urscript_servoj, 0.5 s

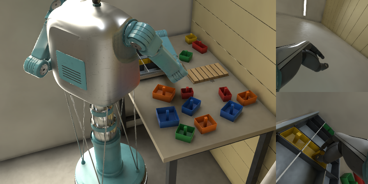R joints 36 20 -51 100 38 -67 -1, 444 -15 64, 0 1 -100, 58 81 0, 11, tips 15 29 125, 16 65 126, 7 44 66. L joints -48 -2 12 139 -6 36 17, 305 269 291, 99 -1 -10, -10 0 -99, 11, tips 15 -29 124, 15 -65 125, 6 -44 74. Torso joints 357. Base. Camera -899 -946 1107, 62 48 -62, 59 -81 -3
servoj([0.6279, 0.3414, -0.8871, 1.7425, 0.6574, -1.1633, -0.0201]) # right
rq_move(227) # right
set_thumb([0.015, 0.029, 0.125]) # right
set_index([0.016, 0.065, 0.126]) # right
set_middle([0.007, 0.044, 0.066]) # right
servoj([-0.8317, -0.0348, 0.2115, 2.4271, -0.1063, 0.6198, 0.3021]) # left
rq_move(227) # left
set_thumb([0.015, -0.029, 0.124]) # left
set_index([0.015, -0.065, 0.125]) # left
set_middle([0.006, -0.044, 0.074]) # left
set_torso([0.357])
set_base([0.000, 0.000, 0.0000])

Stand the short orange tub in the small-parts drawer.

servoj([0.6491, 0.4070, -0.8209, 1.8929, 0.6772, -1.2890, 0.0793]) # right
rq_move(225) # right
set_thumb([0.016, 0.028, 0.124]) # right
set_index([0.015, 0.066, 0.126]) # right
set_middle([0.007, 0.044, 0.070]) # right
servoj([-0.8320, -0.0352, 0.2106, 2.4276, -0.1071, 0.6196, 0.3014]) # left
rq_move(226) # left
